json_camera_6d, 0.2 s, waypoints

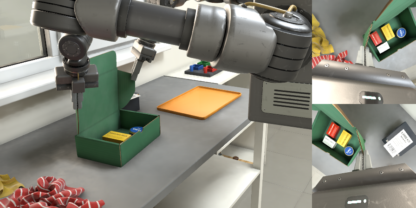R -80 -98 1322, -35 90 25, -30 -36 88, 2. L -225 0 1059, -12 75 65, 95 -10 29, 2. Base. Camera 547, -4 -94 -34
{"right": {"position": [-0.080, -0.098, 1.322], "rotation": [-0.887, -0.234, -0.399, -0.304, -0.357, 0.883], "gripper": 0.002}, "left": {"position": [-0.225, 0.000, 1.059], "rotation": [-0.283, -0.654, 0.702, 0.951, -0.097, 0.293], "gripper": 0.002}, "base": [0.000, 0.000, 0.000]}

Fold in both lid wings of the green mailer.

{"right": {"position": [-0.076, -0.092, 1.311], "rotation": [-0.921, -0.290, -0.261, -0.141, -0.377, 0.916], "gripper": 0.000}, "left": {"position": [-0.213, 0.001, 1.063], "rotation": [-0.425, -0.638, 0.643, 0.885, -0.143, 0.443], "gripper": 0.000}, "base": [0.000, 0.000, 0.000]}
